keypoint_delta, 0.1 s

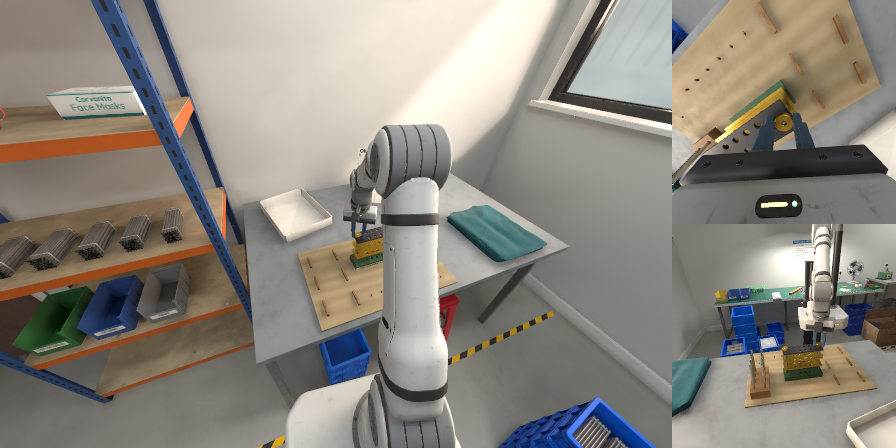R 83 564 616, 0 100 0, -98 0 19, 25. Base. Camera 1559, 0 64 77, 100 0 0

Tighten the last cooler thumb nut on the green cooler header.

R500500500485501487515500513
